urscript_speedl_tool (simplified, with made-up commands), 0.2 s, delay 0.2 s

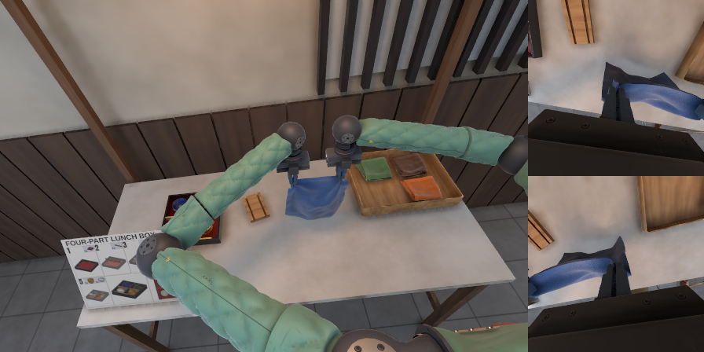R 196 786 689, 0 100 0, 100 0 6, 4. L 24 784 677, 0 100 0, 100 0 6, 4. Base. Camera 1878, -8 74 67, 99 10 0

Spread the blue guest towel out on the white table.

right: speedl(in_tool([0.000, 0.000, 0.000, 0.00, 0.00, 0.00]), a=5)
right: rq_move(255)
left: speedl(in_tool([0.000, 0.000, 0.000, 0.00, 0.00, 0.00]), a=5)
left: rq_move(255)
set_base([0.000, 0.000, 0.00])
